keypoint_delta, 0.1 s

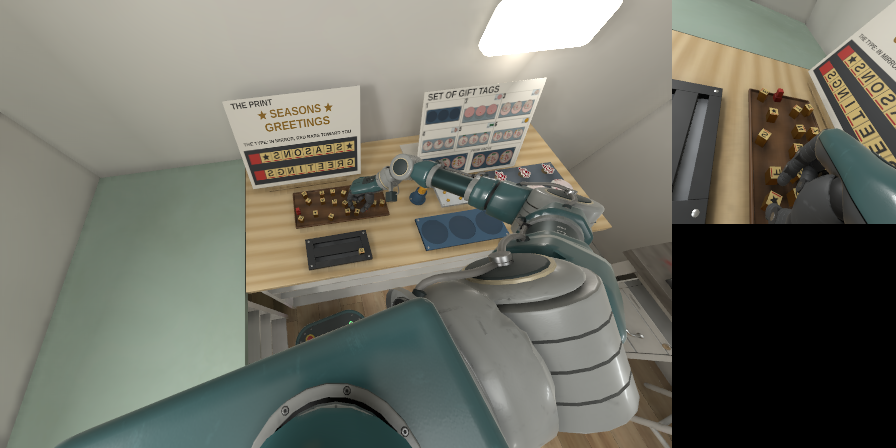R 73 669 386, -8 98 -20, -95 -1 32, 10, tips 15 29 124, 15 65 126, 7 43 74, -10 40 66, -22 39 60. Base. Head -20 64. Camera 1520, 0 90 44, 100 0 0

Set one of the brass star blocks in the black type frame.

R500500500496500503505500500t500500500i500499500m500500500r500500500l500500500
